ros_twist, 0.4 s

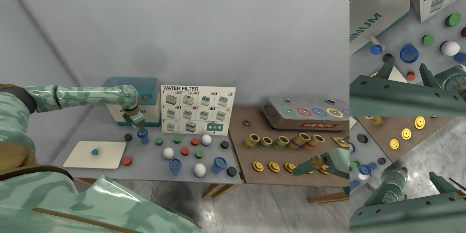R 384 -319 270, 0 0 -100, 0 -100 0, 110. L 395 354 148, 1 -1 -100, -39 -92 0, 66. Base. Head 24 48. Camera 135 31 639, 61 27 -74, 41 -91 0

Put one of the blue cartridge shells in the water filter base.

right_twist: {linear: {x: 0.000, y: 0.000, z: 0.000}, angular: {x: 0.00, y: 0.00, z: 0.00}}
right_gripper: {position: 0.110}
left_twist: {linear: {x: 0.000, y: 0.000, z: 0.000}, angular: {x: 0.00, y: 0.00, z: 0.00}}
left_gripper: {position: 0.066}
cmd_vel: {linear: {x: -0.002, y: -0.003}, angular: {z: -0.021}}
head: {pan: 0.00, tilt: 0.00}
